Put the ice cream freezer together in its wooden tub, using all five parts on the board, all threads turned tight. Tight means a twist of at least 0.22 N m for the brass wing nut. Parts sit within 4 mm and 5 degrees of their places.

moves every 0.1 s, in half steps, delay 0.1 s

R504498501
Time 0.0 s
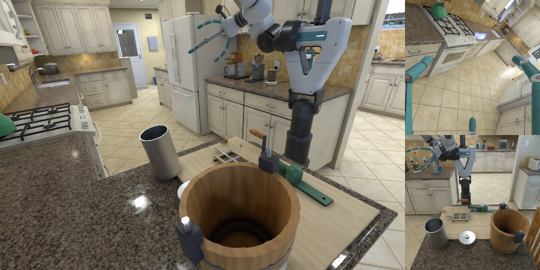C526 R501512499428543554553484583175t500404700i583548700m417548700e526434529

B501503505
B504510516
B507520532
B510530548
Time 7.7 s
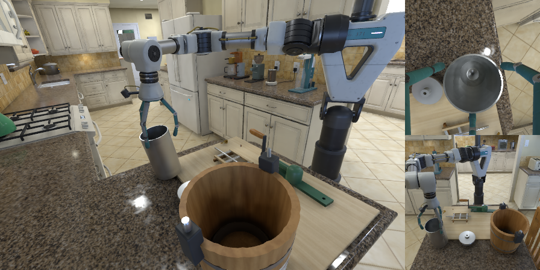C526 R454585416494600503520499598127t500431700i560535700m440535700e503507492

Rt500505500i496497500m504497500
Rt500505500i496498500m504498500
Rt500505500i495498500m505498500
Rt500505500i495498500m505498500
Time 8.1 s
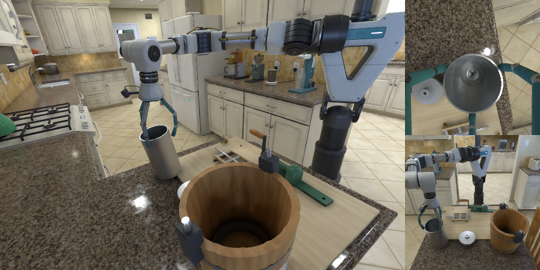C526 R454585416494600503520499598115t500437700i556532699m444532699e503507492

Rt500505500i496497500m504497500
Rt500500499i500499500m504497500
Rt500501500i499499500m501499500
Rt500512500i485492500m514492500
Rt500524498i471483497m528484497
Rt500532496i461477494m538478494
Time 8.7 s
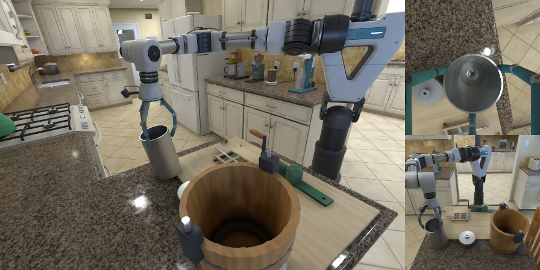C526 R454585416494600503520499598105t500442699i552531699m450529700e503507491

hold
R503488502t500529497i462475494
R503470502
R506444499500498500500
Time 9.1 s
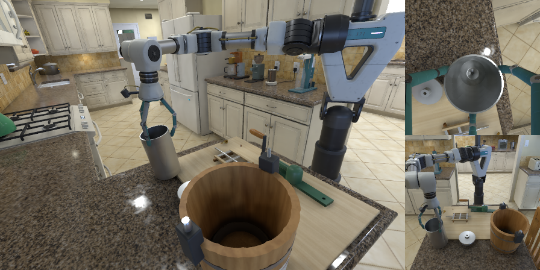C526 R454584416494600503520499598103t500444699i551531699m450529700e503507491

R508416495498494499500
R515394484498488499500
R525382466497482498500
R535380446497478498500
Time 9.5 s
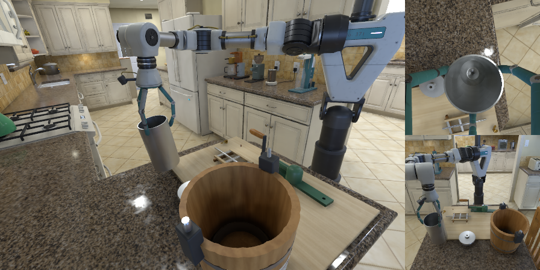C526 R454571414494600501516500599103t500444699i551531699m451529700e503506491

R543386430497476498500
R550396420497476498500
R554404413497476498500
R557412408497478498500i463474494m538479493
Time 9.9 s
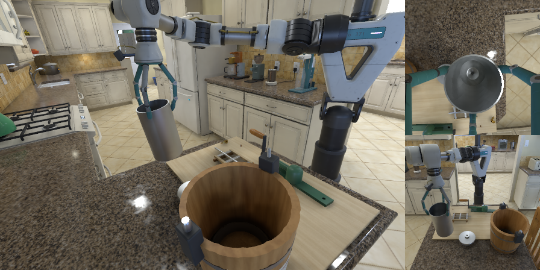C526 R460555404495600499504501600103t500444699i551531699m451529700e502499484

R560416405497478498500e497448428
R562422402496478499500e500444426
R563426400496478499500
R564430398496478499500
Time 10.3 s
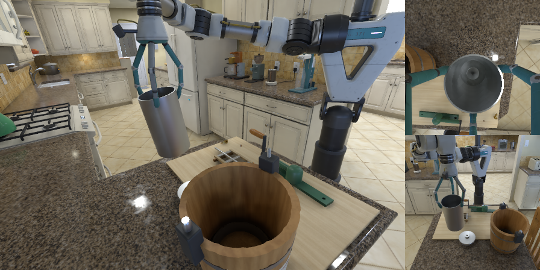C526 R471540386496600496489504599103t500444699i552531699m451530699e501491473

R563434396496478499500
R564438394496478499500
R567442393496478499500m536478494
R567446393496478499500
